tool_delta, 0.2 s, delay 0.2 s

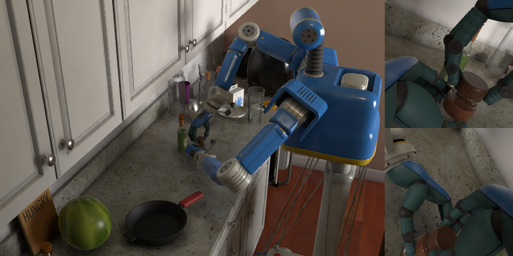R 33 1091 1889, 0 100 1, -89 0 -46, 31, tips 15 21 124, 21 67 125, 5 68 125. L 32 1141 1888, 35 38 86, 93 0 -37, 35, tips 14 -22 124, 20 -71 125, 4 -72 125. Camera 1194, 0 48 88, 100 0 0

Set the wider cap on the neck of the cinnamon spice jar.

R497500502499500612485t502522495i499485496m500496499 L499500501500500500485t503462485i500526491m501515495
